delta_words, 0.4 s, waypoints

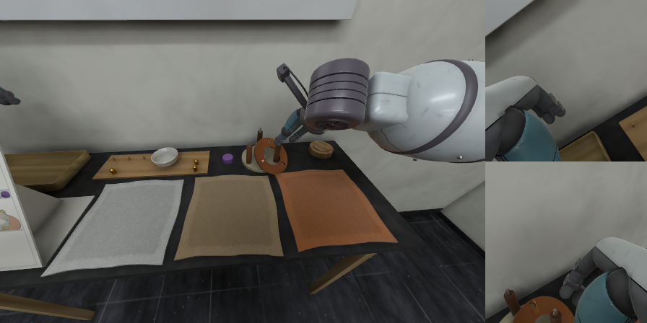R 132 279 423, -38 86 35, 73 4 68, 39, tips 21 29 153, 30 88 155, 5 88 155. L -597 157 347, 0 100 0, 9 0 -100, 119, tips 21 13 152, 30 -130 154, 6 -130 154. Base. Head -5 42. Camera 416, 0 67 74, 100 0 0

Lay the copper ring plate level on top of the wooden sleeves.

R right 2 down 3 near 7 tipaway 1 cw 6 tipleft 1 open 10t500494500i500505500m500506500 L right 0
